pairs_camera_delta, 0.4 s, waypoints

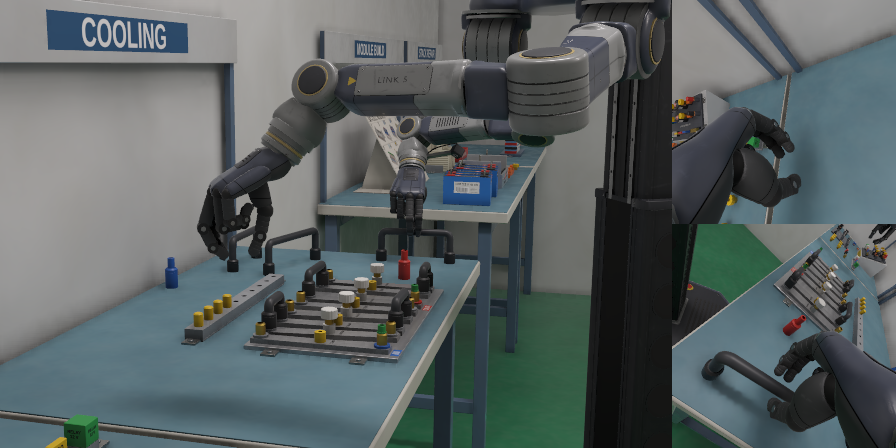R 177 11 2015, -1 99 16, -18 16 -97, 27, tips 15 26 124, 23 68 125, 7 68 125, -10 40 66, -21 39 59. L -131 31 1203, 0 99 17, 97 -4 24, 26, tips 15 -26 124, 24 -67 126, 7 -68 126, -9 -40 65, -22 -38 59. Base. Camera 440, 0 -98 -18

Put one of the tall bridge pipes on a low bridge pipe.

R: position x=+0 y=+3 z=+1 rotation rx=+0.2 ry=+0.3 rz=-0.2 grip=+1 thumb thumb_x=+0 thumb_y=+0 thumb_z=+0 index index_x=+1 index_y=+0 index_z=+0 middle middle_x=+0 middle_y=+0 middle_z=+0 ring ring_x=+0 ring_y=+0 ring_z=+0 little little_x=+0 little_y=+0 little_z=+0 | L: position x=+0 y=+0 z=+0 grip=+1 thumb thumb_x=+0 thumb_y=-1 thumb_z=+0 middle middle_x=+0 middle_y=+0 middle_z=+0 ring ring_x=+0 ring_y=+0 ring_z=+0 little little_x=+0 little_y=+0 little_z=+0 | base forward=+0 left=+0 turn_left=+0.0
